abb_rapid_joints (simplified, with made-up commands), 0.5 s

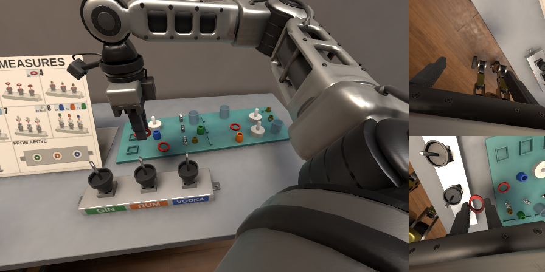R joints 108 49 -95 109 104 -95 8, 409 -197 1035, 0 -1 -100, 79 -62 0, 27. L joints 140 40 -122 83 -54 99 -145, 452 250 1179, 0 0 -100, 0 -100 0, 110. Torso joints 400. Base. Head -47 41. Camera 97 -62 1282, 51 -56 -65, -74 -68 0
T_ROB_R: MoveAbsJ [108.3,49.2,-95.3,109.3,104.0,-94.5,8.3], v10, fine, tool0;
T_ROB_R: g_MoveTo 27.3;
T_ROB_L: MoveAbsJ [140.4,39.8,-122.0,82.8,-54.2,98.8,-144.9], v10, fine, tool0;
T_ROB_L: g_MoveTo 110.0;
Set_torso [399.7];
Set_base [0.0,0.0,0.0];
Set_head [-47.3,40.6];

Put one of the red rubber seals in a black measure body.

T_ROB_R: MoveAbsJ [107.1,29.7,-93.9,100.0,105.5,-91.9,18.2], v300, fine, tool0;
T_ROB_R: g_MoveTo 26.5;
T_ROB_L: MoveAbsJ [140.3,39.8,-122.1,83.2,-54.3,98.5,-144.7], v10, fine, tool0;
Set_torso [402.0];
Set_base [-0.2,0.0,0.0];
